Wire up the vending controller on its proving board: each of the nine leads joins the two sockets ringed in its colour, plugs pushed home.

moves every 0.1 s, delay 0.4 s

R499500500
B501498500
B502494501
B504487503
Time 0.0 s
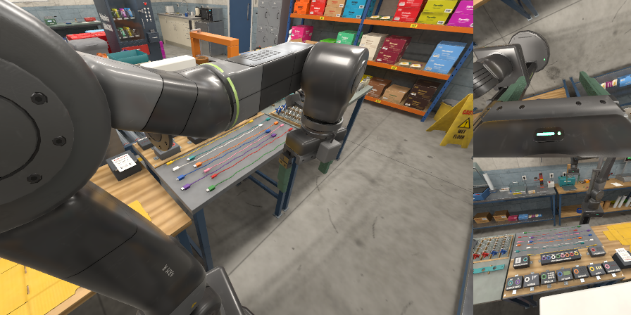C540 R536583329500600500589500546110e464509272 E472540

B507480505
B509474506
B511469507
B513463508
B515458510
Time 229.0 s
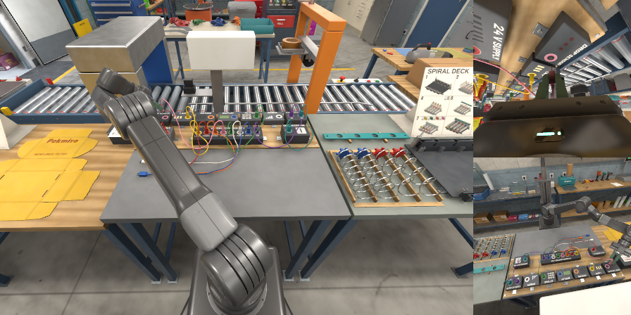C545 R411629460550576541435501576013e433572360 E500545

hold
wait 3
R501498498
R502498498
hold
hold
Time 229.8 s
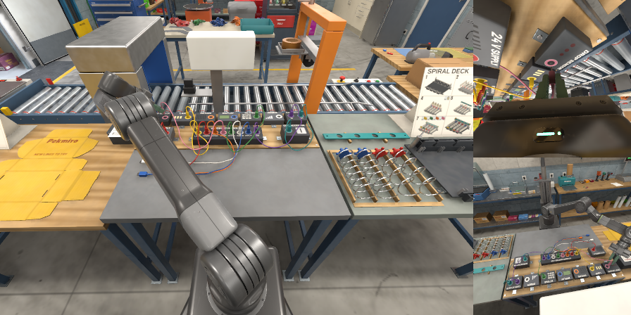C545 R411630460550576541435500576013e433572360 E500545

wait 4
R501503500
R501506500
R502507500501499500500
R502507500
R502509499
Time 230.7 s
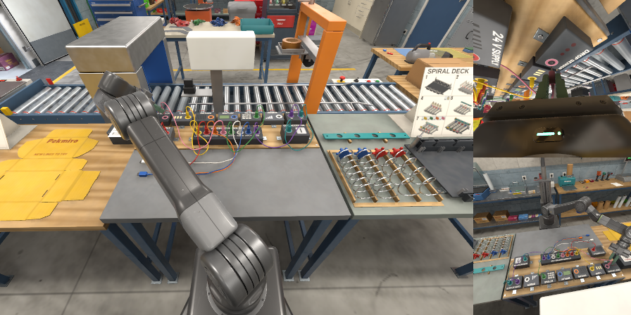C545 R412630460550576541435500576013e433572360 E500545

R501512499
R501514499
R501514500
R501514500
hold
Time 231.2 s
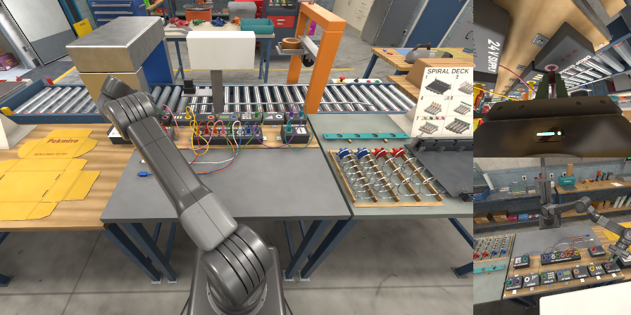C545 R412635461549576543435500576013e433573361 E500545

hold
R501504499499500501500
R501498499500500500500
R501497499
hold
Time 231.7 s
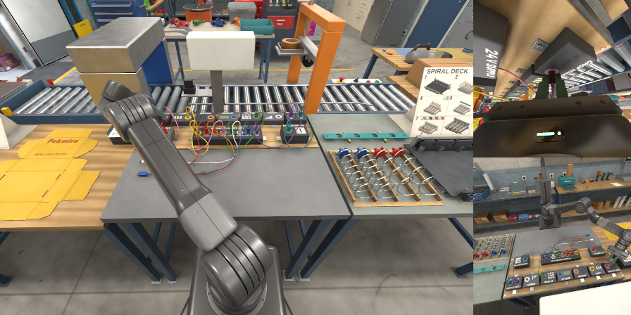C545 R412636461550575543435499576013e432574362 E500545

hold
R501497499501500500511
hold
hold
hold
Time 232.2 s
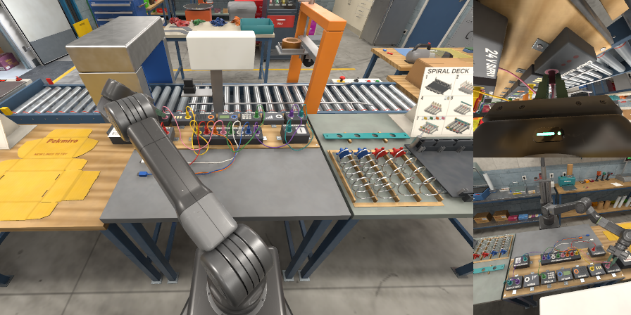C545 R412636460550575543435500576013e432573361 E500545

hold
hold
R500496498
R499490497
R496481495499500502500
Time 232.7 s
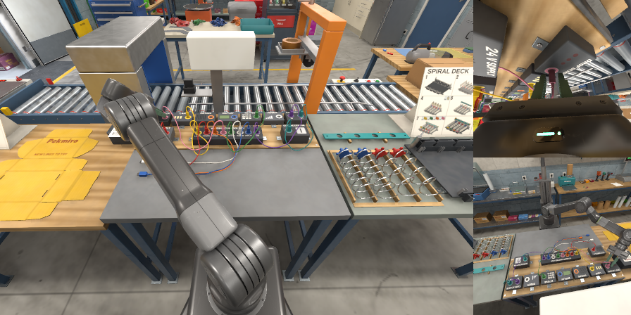C545 R412636460550575544435499576024e432573361 E500545

R494473492499501504500
R493468488498503507504
R493468483496505511500
R494472478495505514500
R495475473494506516500
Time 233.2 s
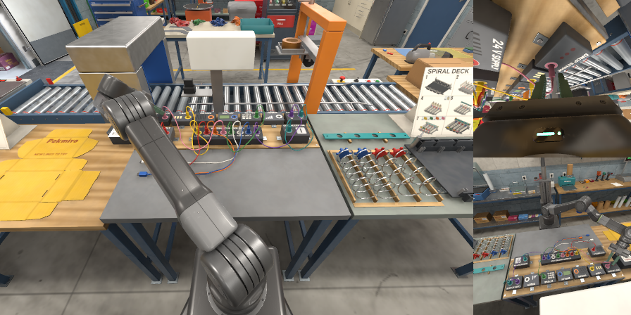C545 R410629459548576543435498576024e433570359 E500545

R497481468494506516500
R499487465494506516500
R501492463494507517500
R503497463494507517500
R504500462494506517500
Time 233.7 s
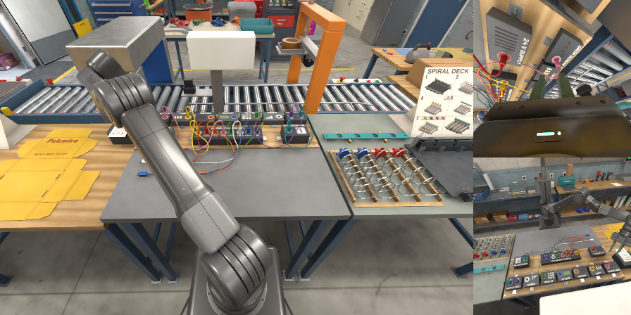C545 R406615446530590531445490583028e439553351 E500545

R504501462493506517500
R504500462493506517500
R503500463494506517500
R503500463494506516500
R504500462494506516500
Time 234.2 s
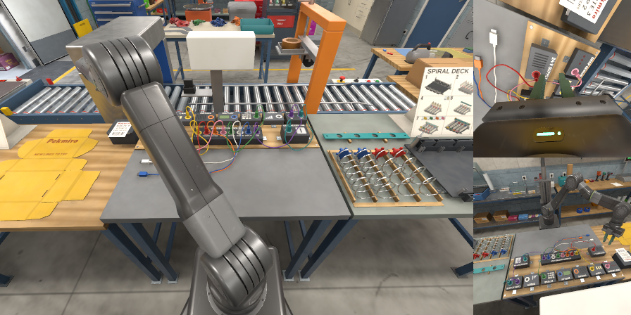C545 R407613426502598519460484590028e452533339 E500545

R504500463494506517500
R504499463493506517500
R504500463493506516500
R504501463494506516500
R504503464494506517500
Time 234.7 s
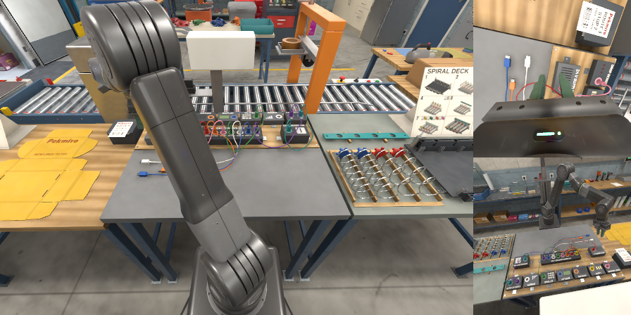C545 R408614406473596510477484596028e465520326 E500545

R504507466494506517500
R503513469494506516500
R502520473493506516500
R501525480494506516500
R501529487495505514500
